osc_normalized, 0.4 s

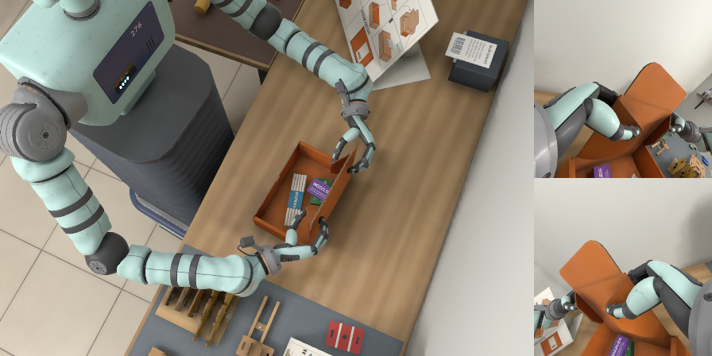R 552 -66 185, -12 98 -14, 99 12 0, 27, tips 13 14 104, 17 54 105, 3 53 105. L 551 79 185, -9 -99 -14, -100 10 0, 29, tips 13 -14 105, 17 -57 106, 4 -53 106. Base. Camera 689 -303 1212, -25 24 -94, 85 52 -9

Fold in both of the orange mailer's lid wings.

[0.016, 0.003, 0.004, 0.000, 0.000, 0.000, 1.00, 0.017, 0.152, -0.044, -0.002, -0.088, -0.037, 0.000, -0.034, -0.022, 0.017, -0.004, -0.004, 0.000, 0.000, 0.000, 1.00, 0.025, -0.260, -0.108, -0.006, 0.194, -0.089, 0.000, 0.054, -0.043, 0.000, 0.000, 0.000]
